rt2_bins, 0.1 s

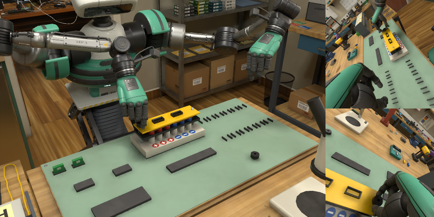R 480 -62 989, 0 2 -100, 99 -15 0, 9, tips 14 30 124, 17 63 126, 6 45 63, -10 42 56, -22 42 51. L 529 333 1063, 0 1 -100, -20 98 1, 11, tips 15 -29 124, 16 -65 126, 6 -43 74, -10 -40 66, -22 -39 60. Base. Camera 1207 -392 1475, -76 43 -49, 50 87 -3

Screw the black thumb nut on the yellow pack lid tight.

0 128 128 128 126 127 88 255 128 128 128 128 128 128 128 128 128 128 128 128 128 128 128 128 128 128 128 128 128 226 128 128 128 128 128 128 128 128 128 128 128 128 128 128 128 128 128 128
